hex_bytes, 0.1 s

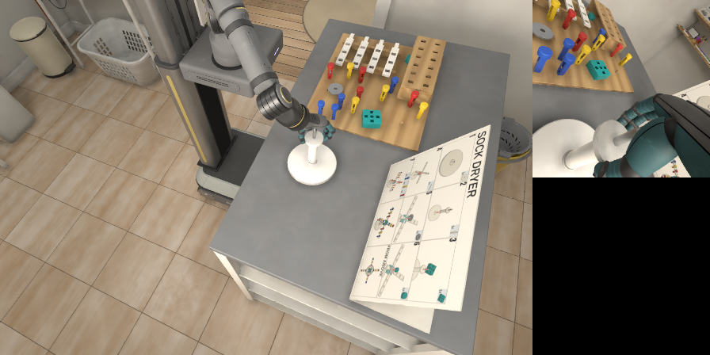R 78 729 534, 0 100 0, 97 0 23, 48, tips 13 9 105, 17 71 106, 3 69 105. Base. Camera 1717, -6 87 49, 100 7 0

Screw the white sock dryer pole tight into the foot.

8027FD80580080391E9EB80A8337F28007DE7FE7FB7EF7FF800800800
